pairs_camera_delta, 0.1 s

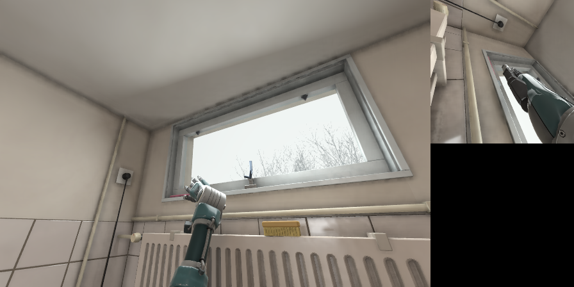R -41 232 709, 30 50 81, -74 -42 53, 16, tips 56 105 73, 26 144 97, 4 127 121, -17 145 97, -39 121 88. Camera 1746, 0 -90 44

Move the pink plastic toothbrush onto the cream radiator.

position x=-7 y=+8 z=+22 rotation rx=+0.4 ry=-1.5 rz=+6.1 grip=-1 thumb thumb_x=-1 thumb_y=+0 thumb_z=+0 index index_x=+0 index_y=+0 index_z=+0 middle middle_x=+0 middle_y=-2 middle_z=+1 ring ring_x=+0 ring_y=-1 ring_z=+0 little little_x=+0 little_y=+1 little_z=-2
